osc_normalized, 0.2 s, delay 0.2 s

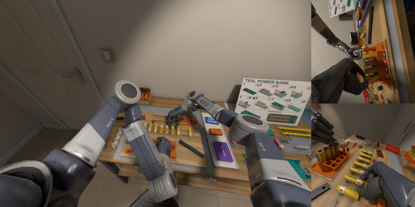R 523 -54 870, -42 1 -91, -1 100 2, 10, tips 15 29 124, 16 65 125, 6 43 74, -10 40 66, -21 39 59. L 354 35 926, 49 59 -64, -76 65 1, 4, tips 15 -33 124, 16 -60 126, 7 -45 63, -10 -42 56, -22 -41 51. Base. Camera 116 9 1458, 72 9 -69, 13 -99 0

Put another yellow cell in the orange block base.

[0.000, 0.000, 0.000, 0.000, 0.000, 0.000, 0.78, 0.000, 0.000, 0.000, 0.000, 0.000, 0.000, 0.000, 0.000, 0.000, 0.000, 0.000, 0.000, 0.000, 0.000, 0.000, -0.006, 0.001, -0.004, -0.059, 0.034, -0.010, 1.00, 0.000, 0.000, 0.000, 0.000, 0.000, 0.000, 0.000, 0.000, 0.000, 0.000, 0.000, 0.000, 0.000, 0.000, 0.000, 0.000, 0.000, 0.000]
